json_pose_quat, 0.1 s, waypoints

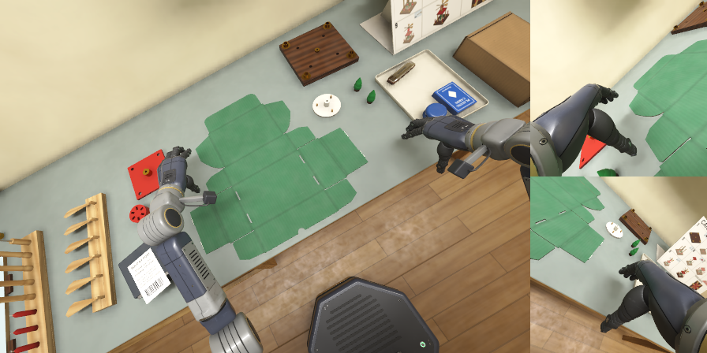R 483 -342 882, 0 0 -100, 100 0 0, 96, tips 15 -12 123, 21 106 124, 4 106 125, -13 107 122, -28 104 102. L 769 211 890, 37 -9 -92, -89 26 -38, 96, tips 15 12 123, 21 -106 124, 4 -106 126, -13 -107 122, -28 -104 102. Base. Camera 384 50 1484, 39 -2 -92, -47 -87 -18
{"right": {"position": [0.483, -0.342, 0.882], "rotation": [0.002, -0.707, -0.707, 0.000], "gripper": 0.096, "thumb": [0.015, -0.012, 0.123], "index": [0.021, 0.106, 0.124], "middle": [0.004, 0.106, 0.125], "ring": [-0.013, 0.107, 0.122], "little": [-0.028, 0.104, 0.102]}, "left": {"position": [0.769, 0.211, 0.890], "rotation": [0.123, -0.591, 0.783, -0.150], "gripper": 0.096, "thumb": [0.015, 0.012, 0.123], "index": [0.021, -0.106, 0.124], "middle": [0.004, -0.106, 0.126], "ring": [-0.013, -0.107, 0.122], "little": [-0.028, -0.104, 0.102]}, "base": [0.000, 0.000, 0.000]}

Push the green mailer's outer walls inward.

{"right": {"position": [0.484, -0.342, 0.882], "rotation": [0.001, -0.707, -0.707, 0.000]}, "left": {"position": [0.766, 0.209, 0.880], "rotation": [0.111, -0.594, 0.783, -0.147]}}
